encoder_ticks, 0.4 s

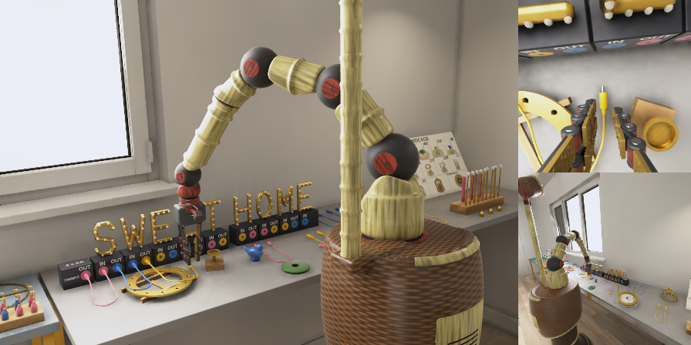R joints -29 38 28 79 -4 32 36, 601 304 47, 6 -1 -100, -7 -100 0, 22. Torso joints 244. Base. Camera -821 927 671, 83 -52 -22, -54 -84 -3
1720,2479,2367,2952,2007,2408,2456,22,244,0,0,2048

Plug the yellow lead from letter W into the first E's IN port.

1720,2509,2373,2934,2005,2391,2459,22,244,0,0,2048
